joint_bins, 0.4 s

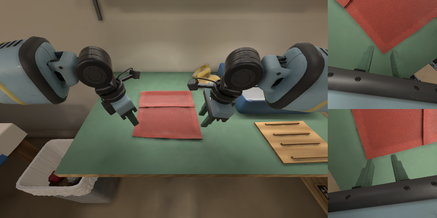R joints 128 42 -89 112 89 -82 -19, 509 -140 81, 15 14 -98, 99 -1 15, 37. L joints 135 38 -97 109 96 -75 19, 509 113 82, 11 -19 -98, -80 -60 2, 37. Torso joints 309. Base. Head 0 45. Camera 225 0 412, 71 0 -71, 0 -100 0

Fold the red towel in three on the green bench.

127 126 127 130 133 123 134 85 123 124 130 128 128 122 77 92 128 128 128 128 128 128
